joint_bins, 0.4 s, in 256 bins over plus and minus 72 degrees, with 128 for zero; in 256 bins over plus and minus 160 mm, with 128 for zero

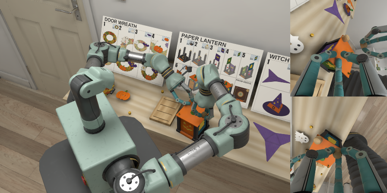R joints 95 4 -96 82 -116 103 17, 493 57 181, -1 0 -100, -87 -49 1, 18, tips 0 -19 146, 12 7 146, -15 8 146. L joints 59 62 -75 102 -68 45 -74, 506 186 141, 25 -82 -52, 15 -50 85, 13, tips 0 15 147, 12 -7 147, -13 -7 146. Torso joints 388. Base. Camera -61 -661 1312, 25 62 -74, 89 -46 -8

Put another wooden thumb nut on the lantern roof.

129 116 128 130 130 125 117 5 128 128 128 128 127 128 128 128 128 128 128 128 128 128 128 128 44 128 128 128 128 128 128 128 128 128 128 128 128 128
